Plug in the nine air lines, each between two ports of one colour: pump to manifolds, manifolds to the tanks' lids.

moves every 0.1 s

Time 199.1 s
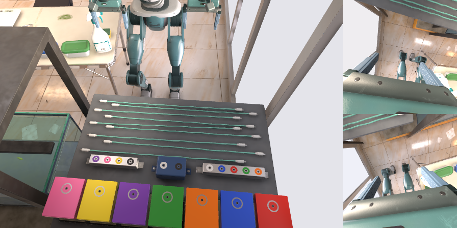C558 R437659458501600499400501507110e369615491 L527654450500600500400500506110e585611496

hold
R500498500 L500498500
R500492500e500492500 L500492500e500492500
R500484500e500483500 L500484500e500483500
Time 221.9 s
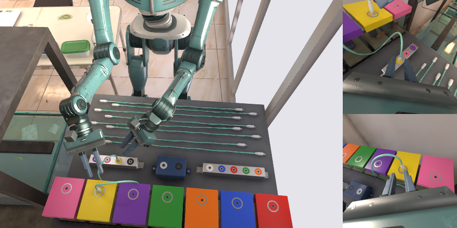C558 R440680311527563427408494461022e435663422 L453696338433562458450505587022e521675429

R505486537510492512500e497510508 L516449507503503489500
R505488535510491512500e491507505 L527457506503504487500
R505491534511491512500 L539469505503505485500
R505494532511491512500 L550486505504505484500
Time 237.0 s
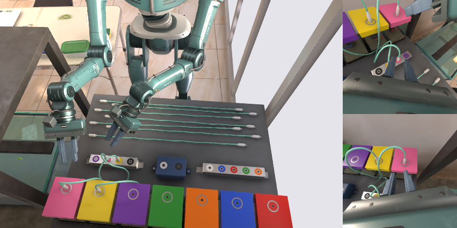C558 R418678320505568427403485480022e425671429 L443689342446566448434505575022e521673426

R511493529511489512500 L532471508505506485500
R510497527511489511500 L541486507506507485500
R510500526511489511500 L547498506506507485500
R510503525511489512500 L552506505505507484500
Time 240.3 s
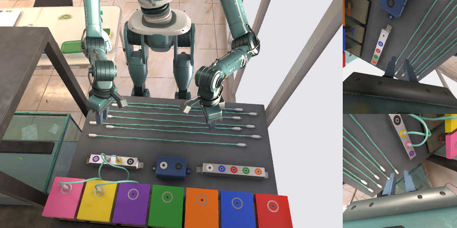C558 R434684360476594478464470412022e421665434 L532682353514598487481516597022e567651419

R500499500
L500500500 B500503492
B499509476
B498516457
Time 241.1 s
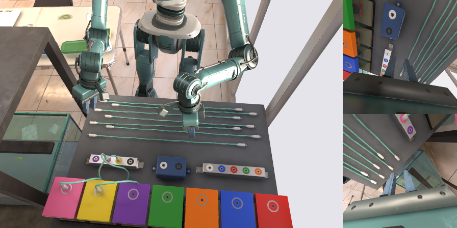C558 R421684371472594482447470421022e422665447 L515682346511598484501516599022e562651403

B499512468
hold
hold
hold
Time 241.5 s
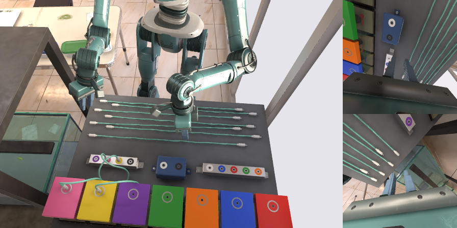C558 R417684375471594484443470424022e422665451 L510682344511598483506516599022e560651399

hold
hold
R501507498502496502500 L511507501501500497500
R501514496505492504500 L522514503501500494500
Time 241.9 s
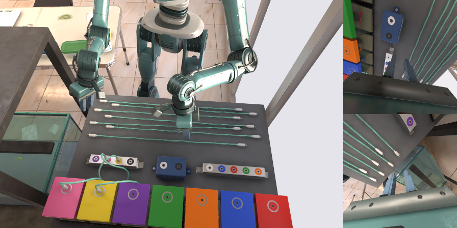C558 R417686375470594485447470421022e422665451 L512684345513598484506515599022e560651400

R501520493508489507500 L533521505502499492500
R501523491509487508500 L539524506502499490500
R502525491510486508500 L544526506503500489500
R502525491510486508500 L544526506503500488500
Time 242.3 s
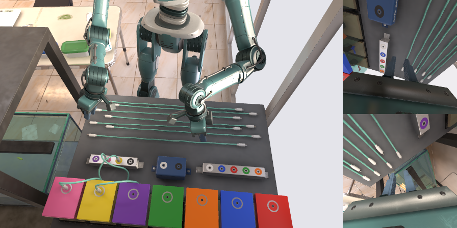C558 R418696371461592491465477409022e422663448 L529694348527596488508510599022e569652403

R502525491509485508500 L544527506502499488500
R502525491509485508500 L544527506502499488500
R501524491509486508500 L543526506503500489500
R501525491510486509500 L543526506503500489500
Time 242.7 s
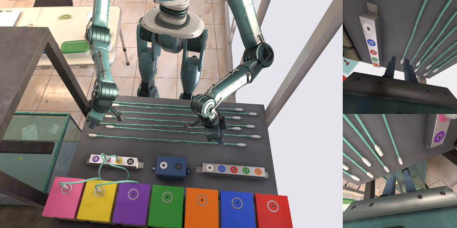C558 R418705368453588494485485402022e424659444 L545704350541591491508506599022e577653408

R502525491509485508500 L542527506502499489500
R502524492509486507500 L539525505502499489500
R501519494507489506500 L528520504502500491500
R500513496504493504500 L518514502501500493500
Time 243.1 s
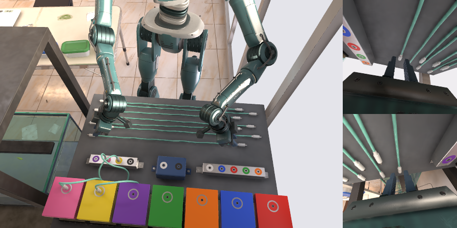C558 R419715365445583495505498400022e430656439 L561714353554584495508501600022e581653411

R500507498502496502500 L508509501
R500503500501498501500 L504505501500500498500
R501501500
hold
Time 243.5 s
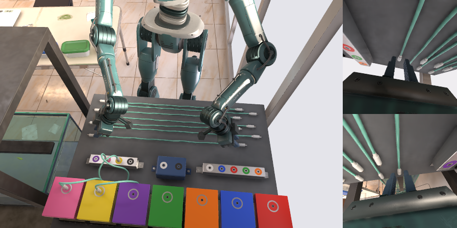C558 R419717365443582495509500400022e431655438 L563717353557582495508500600022e580654411

R500500500
hold
R498501500 L501500500
R492504500 L509503500
R486507500 L517507499
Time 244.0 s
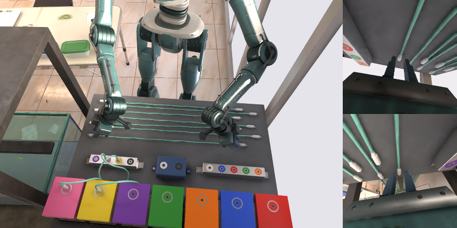C558 R417718365443582495509500400022e431655438 L566717353557582495508500600022e581654411

R488510499 L515510497
R493511498 L508511496
R498510497 L502511497
R499508498 L501509498
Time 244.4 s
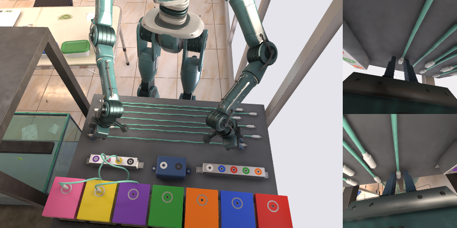C558 R414722364443582495509500400022e431654437 L569721352557582495508500600022e581654412

R500504499
L500502500500499500500
hold
hold
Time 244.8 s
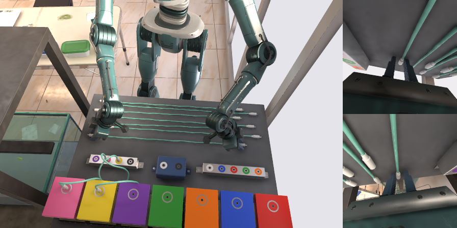C558 R414722364443582495509500400022e432653436 L569722352557582496507500600022e581654412

R500502500500500500478 L500502500500500500478
hold
hold
hold
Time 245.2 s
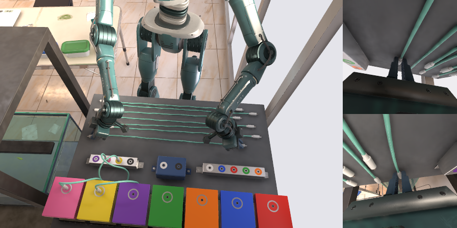C558 R414722364443582495509500400011e432653436 L569722352558582496507500600011e581654412

R500500499 L500500499500500501500
R502490498497503497500 L499490498498499504500
R503477498495506493500 L496477498496496507500
R504468497492508490500 L493465496494494510500
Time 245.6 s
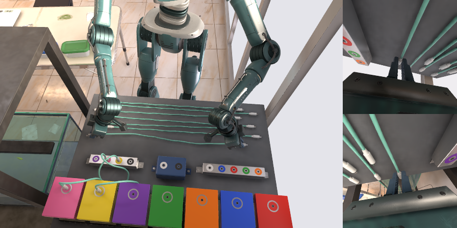C558 R415718363446584494505496400010e429655438 L568718351553584495505503600010e584653412

R505467495491510488500 L489462494494492512500
R506471492490511488500 L486464490493491514500
R506475491490511488500 L484467488493491514500
R506477491490511487500 L481469487493492514500
